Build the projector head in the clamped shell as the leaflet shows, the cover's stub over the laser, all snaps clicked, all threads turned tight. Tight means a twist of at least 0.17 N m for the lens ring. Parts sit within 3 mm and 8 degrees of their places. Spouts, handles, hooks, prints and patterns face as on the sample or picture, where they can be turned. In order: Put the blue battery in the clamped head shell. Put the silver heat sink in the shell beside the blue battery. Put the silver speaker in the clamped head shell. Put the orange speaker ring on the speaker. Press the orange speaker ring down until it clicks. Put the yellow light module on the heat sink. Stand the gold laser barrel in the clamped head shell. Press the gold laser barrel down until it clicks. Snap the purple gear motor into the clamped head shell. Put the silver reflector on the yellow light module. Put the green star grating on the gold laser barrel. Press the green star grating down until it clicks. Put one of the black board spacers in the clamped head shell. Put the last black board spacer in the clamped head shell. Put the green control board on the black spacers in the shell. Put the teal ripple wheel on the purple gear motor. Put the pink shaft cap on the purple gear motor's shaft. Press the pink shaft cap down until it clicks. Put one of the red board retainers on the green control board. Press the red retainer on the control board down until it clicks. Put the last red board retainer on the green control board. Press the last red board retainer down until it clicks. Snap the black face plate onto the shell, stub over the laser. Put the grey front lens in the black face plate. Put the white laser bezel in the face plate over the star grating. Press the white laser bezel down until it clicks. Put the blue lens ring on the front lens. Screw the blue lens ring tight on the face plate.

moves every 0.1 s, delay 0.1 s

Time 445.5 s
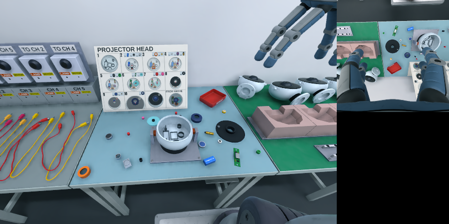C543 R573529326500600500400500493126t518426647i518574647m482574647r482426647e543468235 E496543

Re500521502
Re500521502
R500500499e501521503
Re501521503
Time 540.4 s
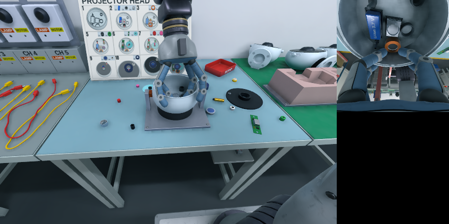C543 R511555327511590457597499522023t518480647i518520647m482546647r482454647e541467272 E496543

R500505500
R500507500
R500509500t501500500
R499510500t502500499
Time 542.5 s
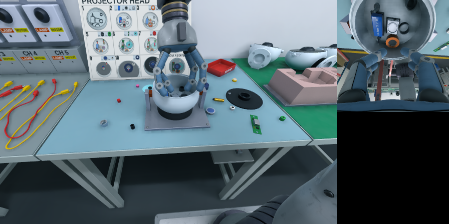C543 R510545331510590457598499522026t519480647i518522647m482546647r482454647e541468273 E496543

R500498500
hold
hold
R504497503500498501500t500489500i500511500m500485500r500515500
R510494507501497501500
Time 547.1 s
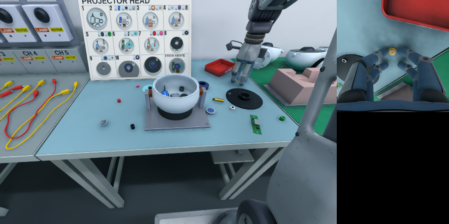C543 R580573386503600497562500579021t519481647i518518647m482518647r482482647e559476300 E496543

Rt500503499m500497499r500503499
Rt500504499i500497499m500496499r500504499
Ri500496499
Rm500497499
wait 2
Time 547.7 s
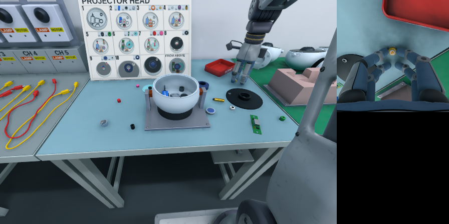C543 R580573386503600497562501579015t519483647i518515646m482511645r482489646e559476300 E496543

R500501500
R500500500
R500498500
R500496500
R500490500
R500486500
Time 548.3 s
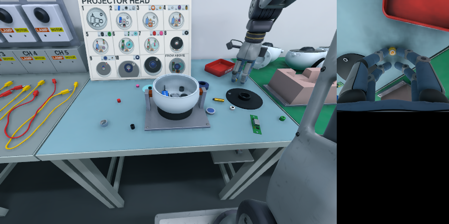C543 R580571386503600497562500579015t519484647i518515646m482511645r482489646e559476299 E496543

R500489500
R500495500
hold
hold
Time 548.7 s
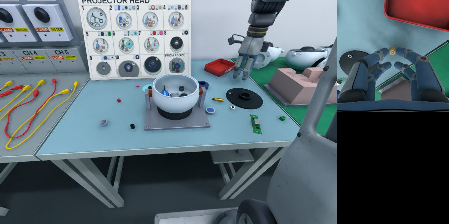C543 R580568386503600497562500579015t519484647i518515646m482511645r482489646e559476298 E496543

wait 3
R500494500
R499487500
R495483497
R490484494500499500500
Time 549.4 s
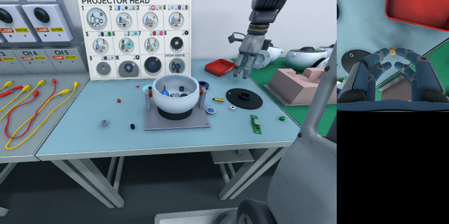C543 R580564386503600497562500578015t519484647i518515646m482511645r482489646e558475297 E496543

R488486492500493500500
R486487490499486500500
R478484486499480499500
R469481481499477499500
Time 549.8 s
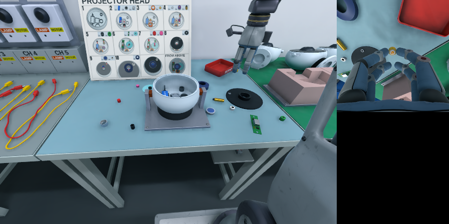C543 R575559382503600497553501585015t519484647i518515646m482511645r482489646e556473293 E496543

R464478478499475499500
R461477477500473499500
R459478475500472499500
R458481475499472499500
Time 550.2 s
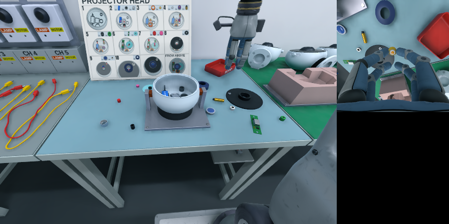C543 R560550373506600499518500598015t519484647i518515646m482511645r482489646e551469280 E496543

R457485475499472499500
R456489474500473500500
R455493473500473500500
R454497473500473499500
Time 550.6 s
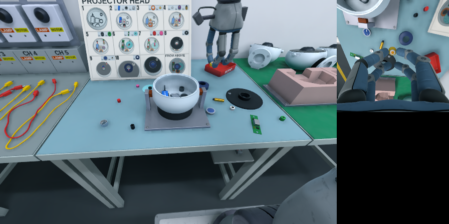C543 R541543362508600502476500597015t519484647i518515646m482511645r482489646e548466267 E496543

R455500473500473499500
R457502474500474500500
R464503480500477500500
R472504485500480500500
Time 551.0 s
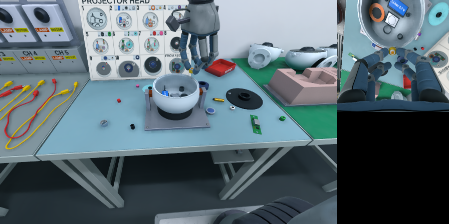C543 R521542350508599506439501580015t519484647i518515646m482511645r482489646e548466258 E496543

R480507488500488500500
R485512490500495501500
R491518495
R497522498
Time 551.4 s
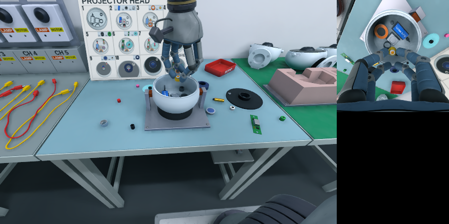C543 R511545345507599508425501566015t519484647i518515646m482511645r482489646e549466256 E496543

R500523500
R500520500500500500500
R500513500
R500505500
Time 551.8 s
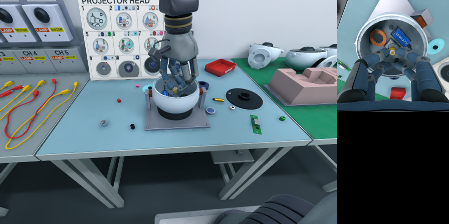C543 R511555344507599507425501566015t519484647i518515646m482511645r482489646e548466258 E496543

hold
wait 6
R500501500
R500503500
R500504500
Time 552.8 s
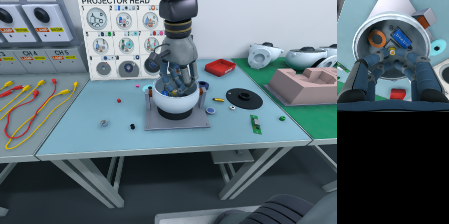C543 R511556344507599507425500566015t519484647i518515646m482511645r482489646e547466258 E496543

R500505500
R500505500
hold
hold
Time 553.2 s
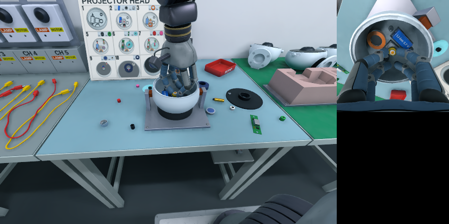C543 R511558344507599507425501566015t519484647i518515646m482511645r482489646e547466259 E496543

R500500500
hold
hold
hold
hold
